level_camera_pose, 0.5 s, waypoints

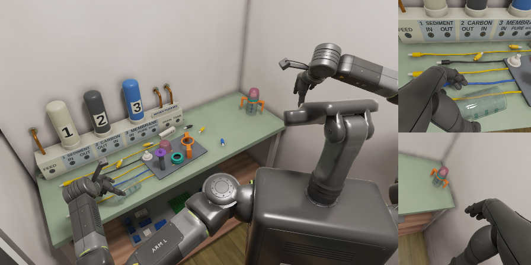R 341 508 767, 0 100 0, 19 0 98, 96, tips 15 -12 123, 21 106 124, 4 106 125, -13 107 122, -28 104 102. L -317 776 600, 50 81 31, 71 -17 -69, 71, tips 15 -3 125, 24 -90 125, 6 -90 125, -10 -40 66, -21 -39 60. Base. Camera 1703, -1 65 76, 100 1 0
R585627442500600500519500598096t500500500i500500500m500500500r500500500l500500500 L421694400550581531571483431071t500500500i500500500m500500500r500500500l500500500 B500500500

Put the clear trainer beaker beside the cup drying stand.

L424703402550581531571483432068t500498500i500502500m500501501
